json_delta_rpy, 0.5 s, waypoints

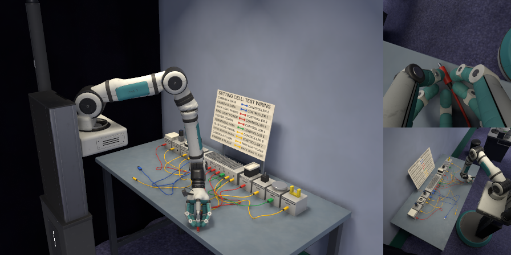R 334 -366 839, -40 -50 -77, 49 59 -64, 19, tips 0 -20 147, 19 -6 146, 11 11 145, -11 12 144, -20 -6 146. Base. Camera -488 -1369 1748, 58 74 -34, 79 -62 0

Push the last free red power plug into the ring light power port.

{"arm": {"position": {"x": -1.0, "y": -0.2, "z": -3.4}, "rotation": {"roll": 0.0, "pitch": 0.1, "yaw": 0.0}, "grip": 0.06, "thumb": {"thumb_x": 0.0, "thumb_y": 6.9, "thumb_z": -0.9}, "index": {"index_x": -8.2, "index_y": 1.8, "index_z": -1.4}, "middle": {"middle_x": -2.6, "middle_y": -1.1, "middle_z": 0.3}, "ring": {"ring_x": 3.4, "ring_y": -1.6, "ring_z": 0.8}, "little": {"little_x": 7.8, "little_y": 2.3, "little_z": -1.2}}, "base": {"forward": 0.1, "left": 0.0, "turn_left": 0.0}}
